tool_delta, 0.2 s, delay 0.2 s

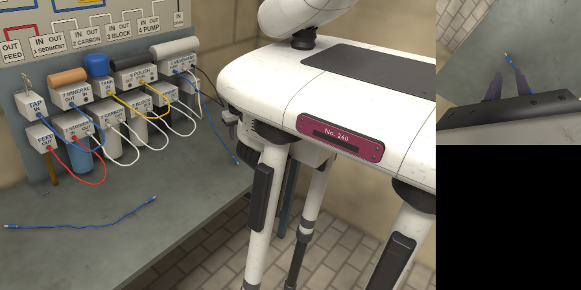R 98 707 1143, 4 100 7, -93 7 -37, 28. Base. Camera 855, 2 55 83, 100 -3 0

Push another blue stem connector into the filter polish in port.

R516492569499490460500 B500500500
